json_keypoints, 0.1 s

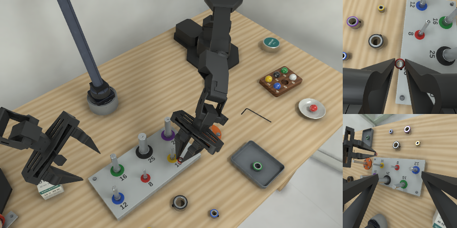R 299 -192 218, 34 49 -80, 20 -87 -44, 66. L 371 29 93, 3 -51 -86, -100 -6 1, 15. Camera 668 -260 807, -47 40 -79, 65 76 0
{"right": {"points": [258.1, -250.1, 313.8, 290.6, -154.0, 236.7, 308.1, -229.0, 198.5]}, "left": {"points": [368.3, 89.8, 196.2, 353.8, 27.7, 93.0, 388.8, 29.7, 92.8]}}

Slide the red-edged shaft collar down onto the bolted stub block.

{"left": {"points": [363.5, 62.5, 205.2, 343.0, 3.0, 101.9, 373.9, 0.7, 101.7]}}
